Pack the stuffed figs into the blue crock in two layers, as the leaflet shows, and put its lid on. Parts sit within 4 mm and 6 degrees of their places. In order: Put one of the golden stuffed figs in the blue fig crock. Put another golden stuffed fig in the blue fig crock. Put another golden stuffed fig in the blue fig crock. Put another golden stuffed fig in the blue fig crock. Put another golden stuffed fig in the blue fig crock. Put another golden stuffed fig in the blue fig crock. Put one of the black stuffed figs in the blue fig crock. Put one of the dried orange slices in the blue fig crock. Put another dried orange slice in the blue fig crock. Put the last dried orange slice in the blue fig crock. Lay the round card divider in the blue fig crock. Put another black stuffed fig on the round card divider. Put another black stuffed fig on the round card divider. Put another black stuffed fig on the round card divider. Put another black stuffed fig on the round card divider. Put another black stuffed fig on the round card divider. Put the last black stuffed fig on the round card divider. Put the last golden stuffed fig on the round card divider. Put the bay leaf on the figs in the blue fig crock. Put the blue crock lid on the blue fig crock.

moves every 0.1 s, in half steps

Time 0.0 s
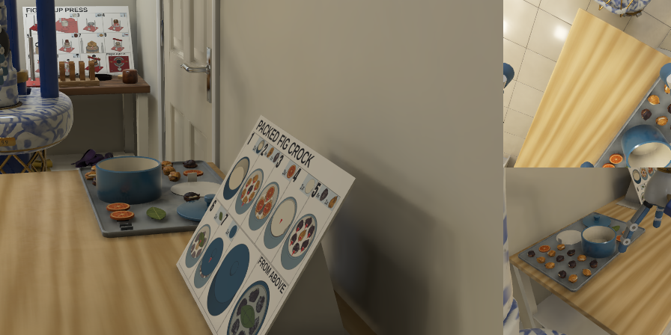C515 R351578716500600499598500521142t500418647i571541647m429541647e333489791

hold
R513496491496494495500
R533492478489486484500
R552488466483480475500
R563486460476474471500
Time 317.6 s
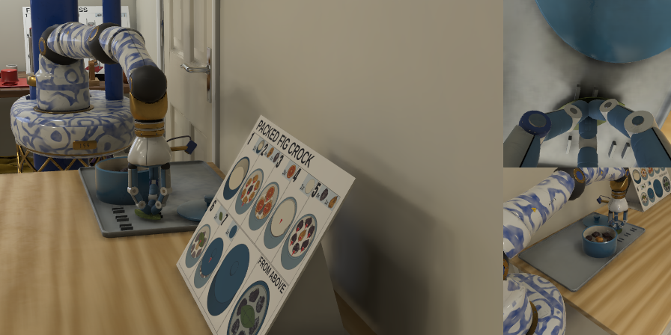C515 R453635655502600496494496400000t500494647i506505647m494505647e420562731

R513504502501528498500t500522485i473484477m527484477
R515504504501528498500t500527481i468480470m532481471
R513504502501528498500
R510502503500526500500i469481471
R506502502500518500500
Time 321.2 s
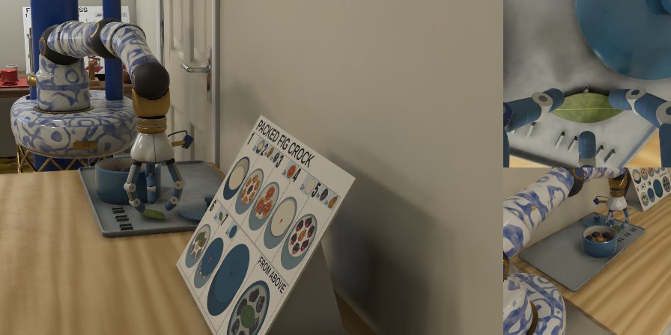C515 R454634656501600498524497403042t500469645i524514645m476514644e421559732

R498526499500498500500t500498501i503502501m496502501
R500516500
R502508501
R500502500
hold
Rt500499500
Rt500502500i498499500m502499500
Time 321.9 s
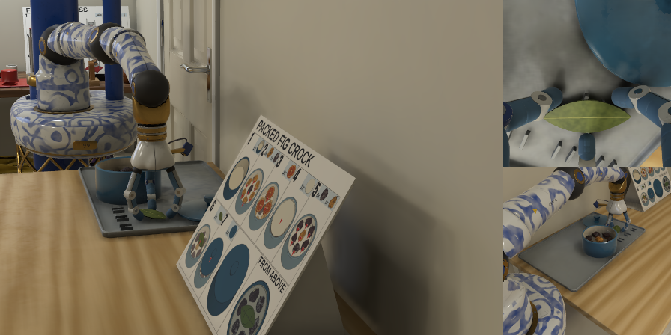C515 R454637656501600497524497403054t500465646i530518646m469518646e421562731

Rt500508500i493496500m507496500
Rt500511500i490494500m510494500
Rt500512500i490494500m510494500
R500500500t500501499i498499499m502499499
Ri497500498m503498498
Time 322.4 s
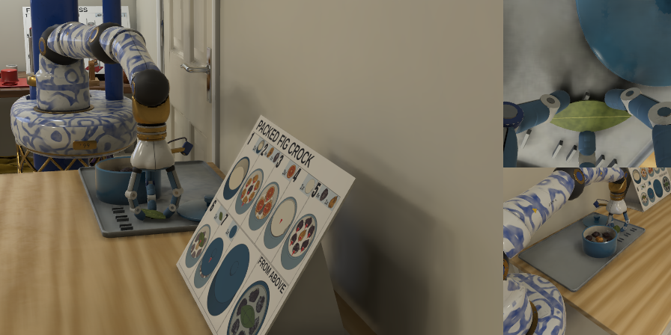C515 R454637656501600497524497403042t500472647i525514648m473516648e421562731

hold
Rm504498498
Ri498500499
R500498500
R500488500t500502500
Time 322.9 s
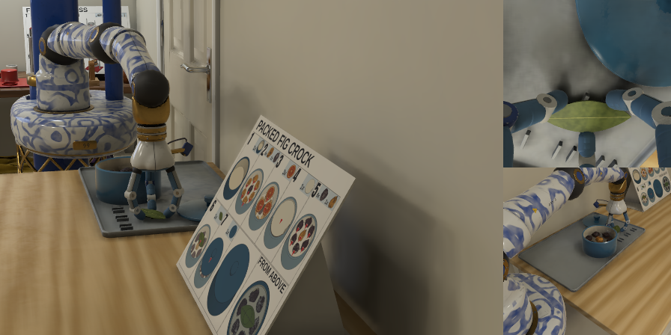C515 R454637656501600497524497403044t500470646i526514646m473515646e421561731

R500480500e505494504
R500476500
R500476500
R500474500
R500478500
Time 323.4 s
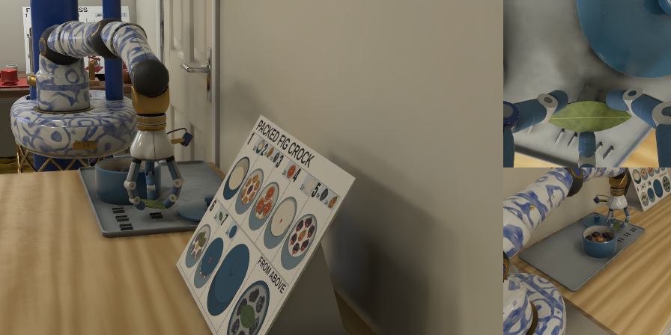C515 R454631656501600497524497403044t500471646i526515646m473516646e421559732

R500488500
hold
R500498500
hold
R500496500
R500476500
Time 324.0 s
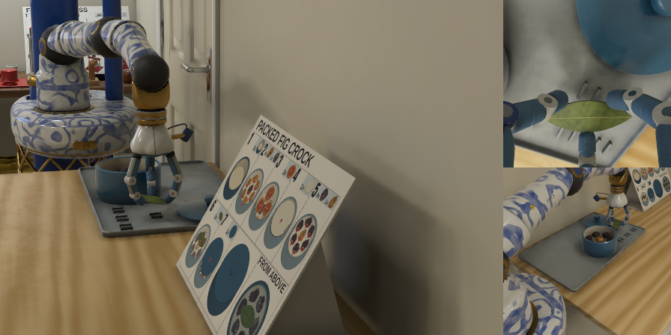C515 R454630656501600497524497403044t500471646i526515646m473516646e421558732

R499452502
R496436509500504500500
R491438518500508500500
R483454540502516501500
R473474560502524501500
